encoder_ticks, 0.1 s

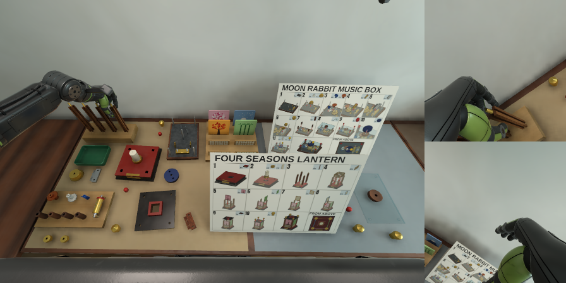R joints 116 49 -74 83 82 -97 32, 530 -289 572, -1 0 -100, 100 0 -1, 96, tips 15 -12 123, 21 106 124, 4 106 125, -13 107 122, -28 104 102. L joints 65 57 -73 77 64 -47 23, 603 384 170, 1 0 -100, -100 3 -1, 17, tips 15 -24 124, 15 -69 126, 6 -43 74, -10 -40 66, -22 -39 60. Torso joints 475. Base. Head 0 55. Camera 96 1 682, 57 0 -82, 0 -100 0
3372,2600,1209,2987,2981,940,2417,96,15,-12,123,21,106,124,4,106,125,-13,107,122,-28,104,102,2783,2697,1220,2923,2774,1511,2311,17,15,-24,124,15,-69,126,6,-43,74,-10,-40,66,-22,-39,60,475,0,0,2048,2049,2674

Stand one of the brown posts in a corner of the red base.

3372,2600,1209,2987,2981,940,2417,96,15,-12,123,21,106,124,4,106,125,-13,107,122,-28,104,102,2784,2697,1221,2922,2774,1510,2311,9,15,-29,124,15,-64,126,6,-44,74,-10,-40,66,-21,-39,60,475,0,0,2048,2047,2673
